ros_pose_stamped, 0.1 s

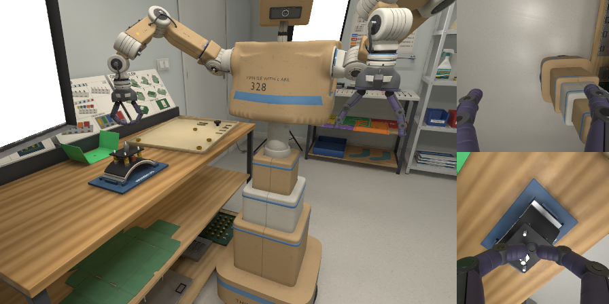R 380 -508 193, 0 0 -100, -63 77 0, 9, tips 0 -14 130, 0 12 130. L 389 332 285, 0 0 -100, 0 -100 0, 126, tips 0 75 146, 0 -74 147. Base. Camera 1115 294 485, -83 -41 -38, -44 90 -2
right_pose: {position: {x: 0.3797, y: -0.5084, z: 0.1931}, orientation: {x: -0.336, y: 0.942, z: 0.000, w: 0.000}}
right_gripper: {position: 0.0090}
right_thumb: {thumb_x: 0.0000, thumb_y: -0.0138, thumb_z: 0.1299}
right_index: {index_x: 0.0000, index_y: 0.0118, index_z: 0.1304}
left_pose: {position: {x: 0.3892, y: 0.3322, z: 0.2846}, orientation: {x: 1.000, y: 0.000, z: -0.002, w: 0.000}}
left_gripper: {position: 0.1261}
left_thumb: {thumb_x: 0.0000, thumb_y: 0.0746, thumb_z: 0.1460}
left_index: {index_x: 0.0000, index_y: -0.0740, index_z: 0.1466}
base: {forward: 0.0000, left: 0.0000, turn_left: 0.000}

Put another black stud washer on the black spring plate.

right_pose: {position: {x: 0.3791, y: -0.5081, z: 0.1934}, orientation: {x: -0.336, y: 0.942, z: 0.000, w: 0.000}}
right_gripper: {position: 0.0000}
right_thumb: {thumb_x: 0.0000, thumb_y: -0.0101, thumb_z: 0.1278}
right_index: {index_x: 0.0000, index_y: 0.0073, index_z: 0.1281}
left_pose: {position: {x: 0.3887, y: 0.3324, z: 0.2848}, orientation: {x: 1.000, y: 0.000, z: -0.001, w: 0.000}}
base: {forward: 0.0118, left: -0.0001, turn_left: 0.000}
